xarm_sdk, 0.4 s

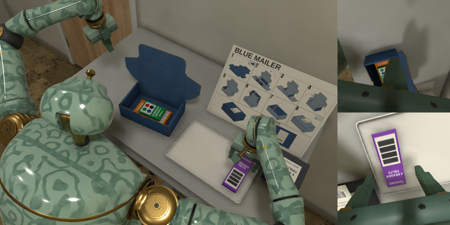R 456 -394 869, 1 2 -100, 12 99 2, 79. L 569 226 1035, 18 -11 -98, 90 -38 20, 0. Base. Camera -46 -354 1701, 54 28 -80, 48 -88 2
right.set_servo_cartesian([456.4, -394.3, 868.7, 178.9, 0.4, 172.8])
right.set_gripper_position(614)
left.set_servo_cartesian([569.1, 225.7, 1035.3, 168.2, 1.5, 66.5])
left.set_gripper_position(0)
base.move(0.0, 0.0, 0.0)

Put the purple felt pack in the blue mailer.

right.set_servo_cartesian([454.1, -397.2, 849.6, 179.4, 0.2, 172.6])
left.set_servo_cartesian([569.8, 226.7, 1034.6, 168.2, 1.5, 66.5])
base.move(0.0, -0.2, 0.0)
